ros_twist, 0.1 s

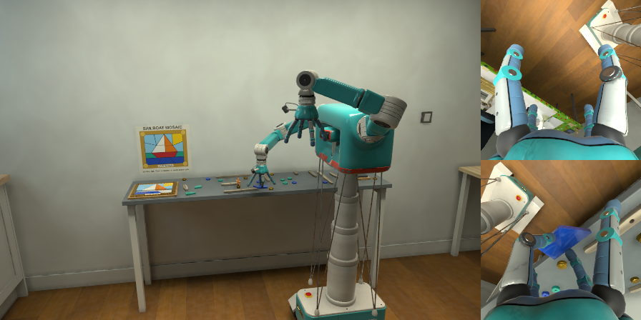R 406 -289 67, 0 -1 -100, 0 -100 1, 26, tips 0 -20 123, 81 0 120, 0 19 122, -80 0 120. L 389 429 485, 0 0 -100, 0 -100 0, 126, tips 0 73 123, 73 0 123, 0 -73 123, -73 0 123. Base. Camera 797 1600 738, -13 -96 -26, -99 15 -2

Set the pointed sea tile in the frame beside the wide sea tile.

right_twist: {linear: {x: 0.000, y: 0.000, z: 0.000}, angular: {x: 0.00, y: 0.00, z: 0.00}}
right_gripper: {position: 0.011}
right_thumb: {thumb_x: 0.000, thumb_y: 0.000, thumb_z: 0.000}
right_index: {index_x: 0.000, index_y: 0.000, index_z: 0.000}
right_middle: {middle_x: 0.000, middle_y: 0.000, middle_z: 0.000}
right_ring: {ring_x: 0.000, ring_y: 0.000, ring_z: 0.000}
left_twist: {linear: {x: 0.000, y: 0.000, z: 0.000}, angular: {x: 0.00, y: 0.00, z: 0.00}}
left_gripper: {position: 0.126}
left_thumb: {thumb_x: 0.000, thumb_y: 0.000, thumb_z: 0.000}
left_index: {index_x: 0.000, index_y: 0.000, index_z: 0.000}
left_middle: {middle_x: 0.000, middle_y: 0.000, middle_z: 0.000}
left_ring: {ring_x: 0.000, ring_y: 0.000, ring_z: 0.000}
cmd_vel: {linear: {x: 0.333, y: 0.000}, angular: {z: 0.00}}
